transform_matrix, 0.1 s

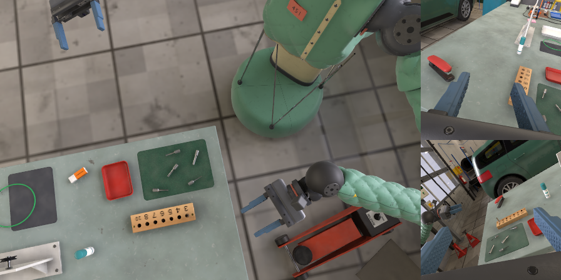R 635 -431 327, 58 82 -7, 75 -56 -35, 110. L 744 208 233, 88 -35 -32, -40 -91 -11, 56. Camera 783 105 1066, -17 -13 -98, -60 80 0
right matrix: 0.323 0.752 0.575 0.635 -0.147 -0.560 0.815 -0.431 0.935 -0.347 -0.071 0.327; gripper: 0.110
left matrix: 0.251 -0.404 0.880 0.744 -0.227 -0.908 -0.352 0.208 0.941 -0.112 -0.320 0.233; gripper: 0.056

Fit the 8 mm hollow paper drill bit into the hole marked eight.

right matrix: 0.321 0.753 0.575 0.635 -0.146 -0.561 0.815 -0.431 0.936 -0.346 -0.070 0.327
left matrix: 0.314 -0.443 0.840 0.754 -0.236 -0.893 -0.383 0.173 0.920 -0.078 -0.385 0.195; gripper: 0.047
